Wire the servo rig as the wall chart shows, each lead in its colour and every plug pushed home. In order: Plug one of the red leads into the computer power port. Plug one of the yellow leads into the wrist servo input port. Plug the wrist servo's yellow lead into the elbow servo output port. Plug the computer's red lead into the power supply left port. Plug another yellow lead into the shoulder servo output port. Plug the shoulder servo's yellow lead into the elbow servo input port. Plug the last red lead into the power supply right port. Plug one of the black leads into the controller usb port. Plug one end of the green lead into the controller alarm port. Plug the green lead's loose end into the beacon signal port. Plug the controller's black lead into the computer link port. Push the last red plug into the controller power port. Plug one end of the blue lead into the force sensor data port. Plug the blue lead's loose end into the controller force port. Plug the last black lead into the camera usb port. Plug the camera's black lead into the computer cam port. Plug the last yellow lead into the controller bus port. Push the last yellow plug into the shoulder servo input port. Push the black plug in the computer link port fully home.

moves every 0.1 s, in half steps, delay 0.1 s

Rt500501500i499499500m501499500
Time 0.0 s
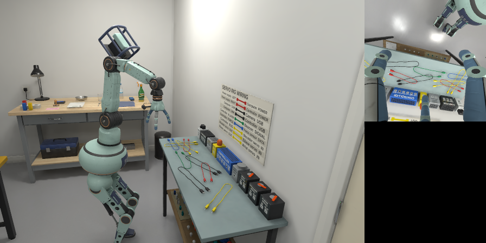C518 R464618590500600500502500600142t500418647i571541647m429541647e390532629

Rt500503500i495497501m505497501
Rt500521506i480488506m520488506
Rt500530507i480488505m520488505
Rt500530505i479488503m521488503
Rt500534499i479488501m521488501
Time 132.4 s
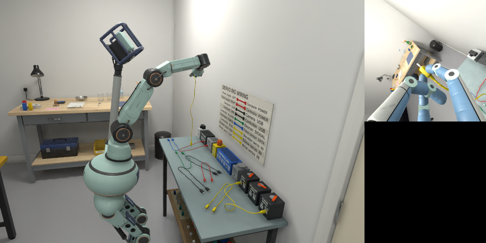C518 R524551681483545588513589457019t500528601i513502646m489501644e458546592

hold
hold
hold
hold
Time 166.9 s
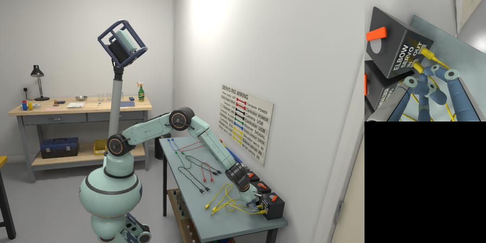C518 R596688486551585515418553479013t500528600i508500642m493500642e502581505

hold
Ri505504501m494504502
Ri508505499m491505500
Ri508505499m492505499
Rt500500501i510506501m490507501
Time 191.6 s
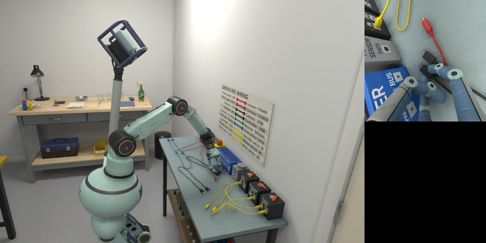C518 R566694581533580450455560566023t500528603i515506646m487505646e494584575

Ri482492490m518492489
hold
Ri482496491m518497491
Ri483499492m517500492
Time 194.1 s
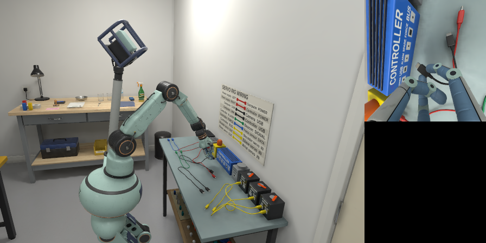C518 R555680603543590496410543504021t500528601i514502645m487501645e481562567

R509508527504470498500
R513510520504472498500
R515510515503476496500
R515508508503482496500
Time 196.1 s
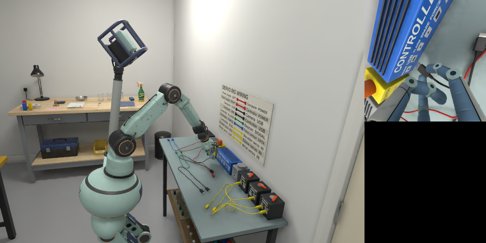C518 R560683610545589512414547478021t500528601i514502645m487501645e484564567

R507516505493500495500
R509514504495500494500
R512510505495500494500
R514506506495500496500
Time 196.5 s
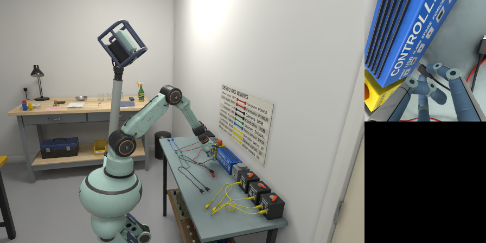C518 R561687610549587507416549475021t500528601i514502645m487501645e485567569

R513504504498500496500
R513502502
R511500503
R511500503
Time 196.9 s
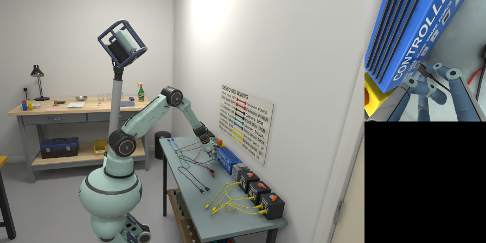C518 R564687611550586506417550474021t500528601i514503645m487501645e486570571

hold
hold
hold
R504500500
R509500500
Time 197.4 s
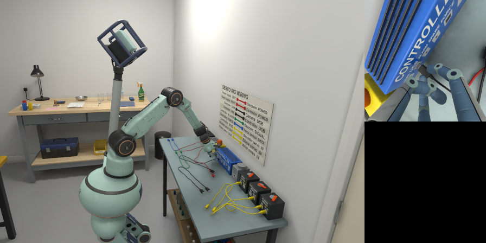C518 R565687612550586506417550474022t500528601i514504646m487502645e487570571

R511500499
R510498502
R511496503
R510500506
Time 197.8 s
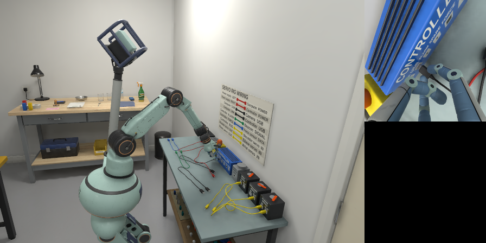C518 R566687612550586506417550474022t500528601i514506646m487504645e487570571

R510504506
R510506502
hold
R510504497
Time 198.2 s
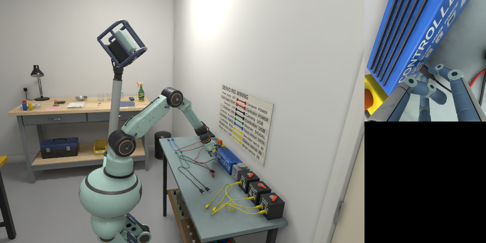C518 R566687612550586506417550474023t500528601i514507646m487505645e487571571

R510500497
R511498499
R511498503
R509502504
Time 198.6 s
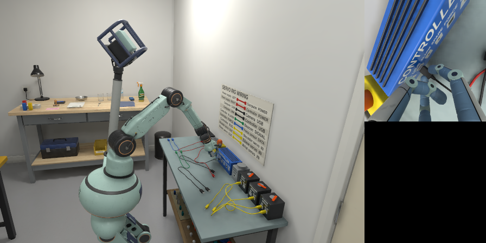C518 R567687612550586506417550474023t500528601i514507646m487506646e487571571

R507506505
R509506504
R512506501
R512502496
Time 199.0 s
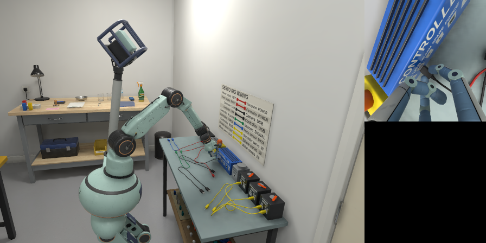C518 R567687612550586506417550474023t500528601i514508646m487506646e487571571

hold
R512498501
R511498503
R509500504
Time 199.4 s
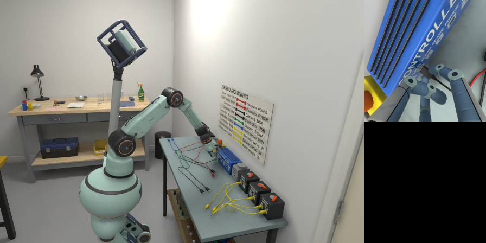C518 R567687612550586506417550474024t500528601i514508646m487507646e487571571

R507504505
R508504503
hold
R509502500
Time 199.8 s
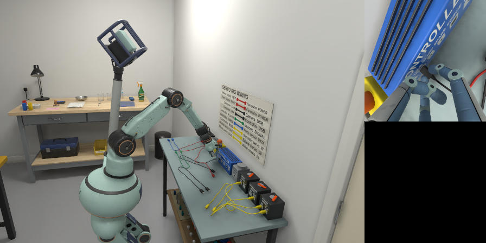C518 R568687612550586506417550474023t500528601i515507646m487506645e488571571

hold
R507502501
hold
hold
R504502500
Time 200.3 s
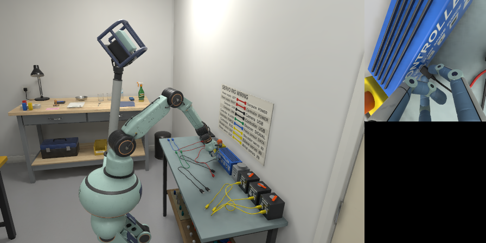C518 R568687612550586506417550474023t500528601i514507646m487506645e488571571

R502502499
R499502498
R496502497
R496502497
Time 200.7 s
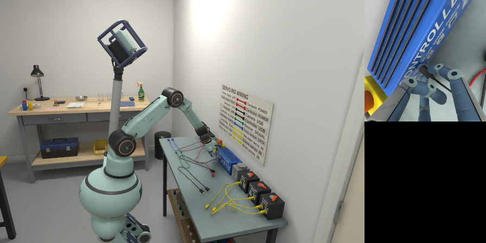C518 R567687612550586506417550474022t500528601i514506646m487504645e487571571

hold
R497500499
R496500497
hold
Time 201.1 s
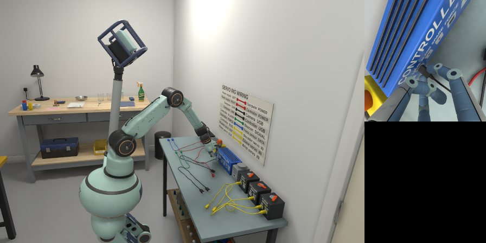C518 R567687612550586506417550474022t500528601i514504645m487502645e487571571

R497500499
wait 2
Rt500500502i509505499m492505499
Ri508505499
Ri508505498m492505498
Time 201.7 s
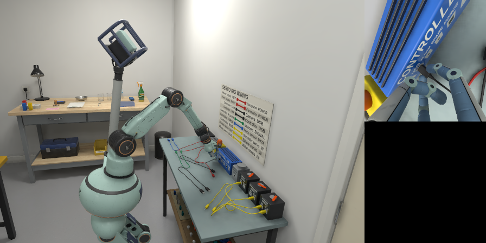C518 R567687612551586506417550474023t500528601i515503645m486502644e487571571

Ri505504501m493505501
Rt500500498i499503502m499504502
Ri497502503m502503503
Ri496501501m504501502
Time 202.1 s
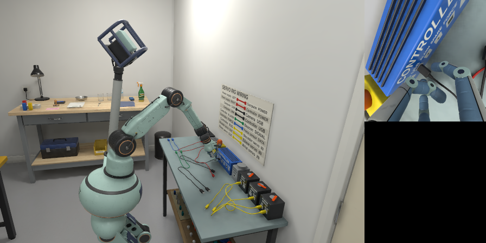C518 R566687612550586506417550474035t500528602i523509645m478509644e487571571

hold
Ri498500500
Rt500500501m501500500
hold
Rt500500501
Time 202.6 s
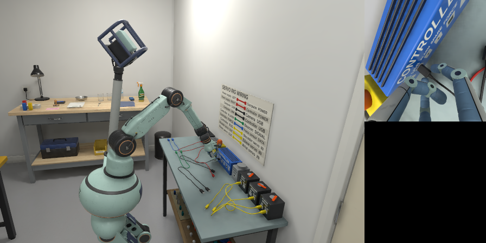C518 R566687612550586506417550474031t500528601i518510646m481510646e487571571

R497496499t500500501
R482476500500496500500
R465456502500490500500
R454456506500480500500
R450472513497470499500
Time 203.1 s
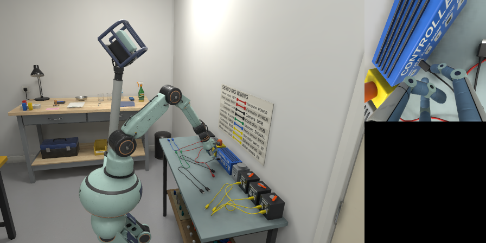C518 R562682612550586508418550472031t500528602i518510646m482510646e484566569

R450482517497464499500
R447486519500462500500
R445490520500464500500
R443494521500464500500
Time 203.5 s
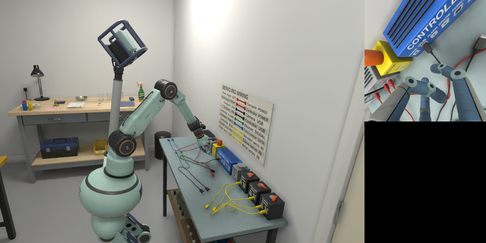C518 R551677616548586520429551451031t500528603i518510646m482510646e477558566

R440498520501462502500
R442498519503464501500
R452500516503470501500
R462502513501476502500
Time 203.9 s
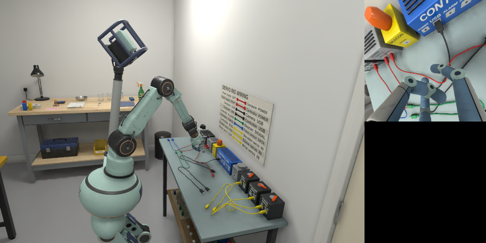C518 R538676621540586532445551434031t500528602i518510646m482510646e473554564

R465504511501480502500
R460502514501476502500
R448502518501470502500
R443502521504466503500
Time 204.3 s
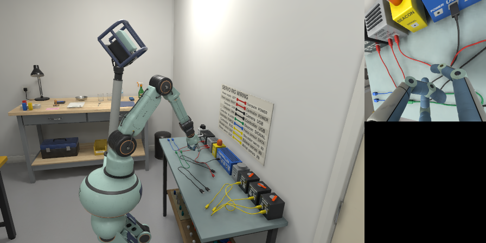C518 R530676624534585540458552426031t500528602i518510646m482510646e471552563

R441504522504462503500
R443508521504462503500
R443512521504464503500
R445514520504464503500
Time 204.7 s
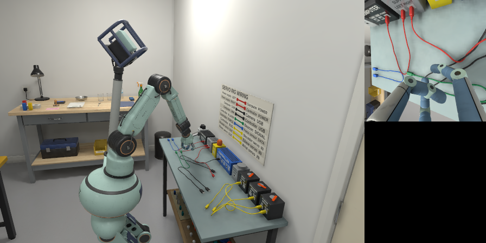C518 R517676630520585549479553418031t500528602i518510646m482510646e470551564

R448518518505464504500
R453522518505464504500
R456526519506464503500
R459528517505466506500
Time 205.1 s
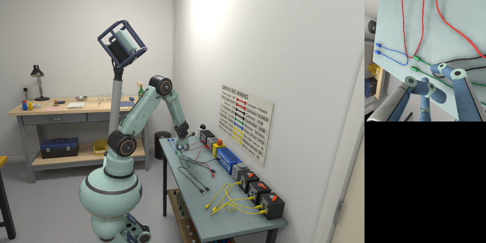C518 R505680634504583555500555417031t500528602i518510646m482510646e471554566

R464528514505470506500
R472526510505474504500
R479524507505480504500
R488516504504488503500
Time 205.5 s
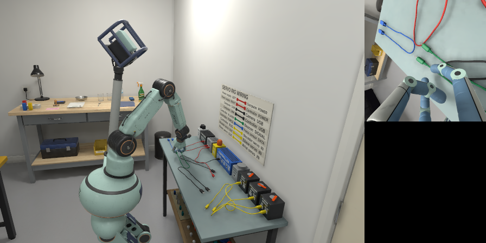C518 R496686638488581557518558421031t500528603i518510646m482510646e476559570

R496506502
hold
hold
hold
Ri497498500m503499500
